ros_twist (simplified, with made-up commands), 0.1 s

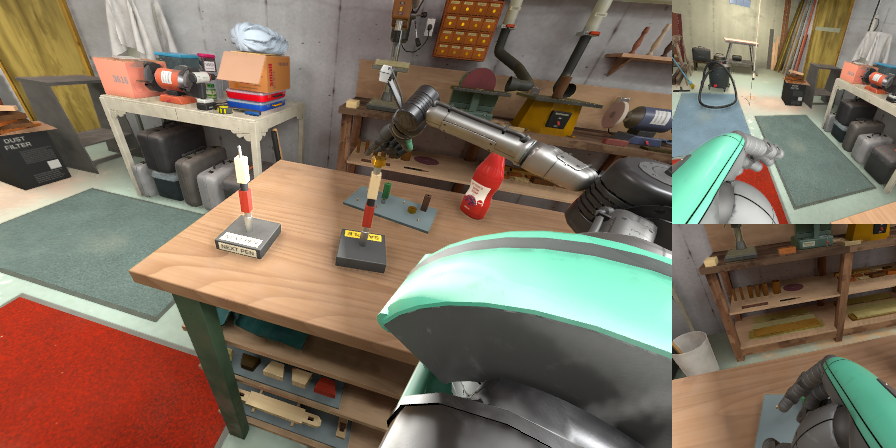R 429 -681 1116, 66 -4 -75, -7 -100 -1, 16, tips 15 25 125, 15 69 125, 7 43 74, -10 40 66, -21 39 59. L 448 54 1235, 38 -65 -66, -91 -38 -15, 96, tips 15 12 123, 21 -106 124, 4 -106 125, -13 -107 122, -28 -104 102. Base. Head -52 30. Camera 109 -71 1321, 47 -68 -56, -78 -62 9

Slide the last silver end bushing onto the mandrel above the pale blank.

right_twist: {linear: {x: -0.050, y: -0.161, z: -0.162}, angular: {x: -0.03, y: -0.07, z: -0.47}}
right_gripper: {position: 0.016}
right_thumb: {thumb_x: 0.000, thumb_y: 0.000, thumb_z: 0.000}
right_index: {index_x: 0.000, index_y: 0.000, index_z: 0.000}
right_middle: {middle_x: 0.000, middle_y: 0.000, middle_z: 0.000}
right_ring: {ring_x: 0.000, ring_y: 0.000, ring_z: 0.000}
right_little: {little_x: 0.000, little_y: 0.000, little_z: 0.000}
left_twist: {linear: {x: 0.000, y: 0.000, z: 0.000}, angular: {x: 0.00, y: 0.00, z: 0.00}}
left_gripper: {position: 0.096}
left_thumb: {thumb_x: 0.000, thumb_y: 0.000, thumb_z: 0.000}
left_index: {index_x: 0.000, index_y: 0.000, index_z: 0.000}
left_middle: {middle_x: 0.000, middle_y: 0.000, middle_z: 0.000}
left_ring: {ring_x: 0.000, ring_y: 0.000, ring_z: 0.000}
left_little: {little_x: 0.000, little_y: 0.000, little_z: 0.000}
cmd_vel: {linear: {x: 0.000, y: 0.000}, angular: {z: 0.00}}
head: {pan: 0.00, tilt: 0.00}
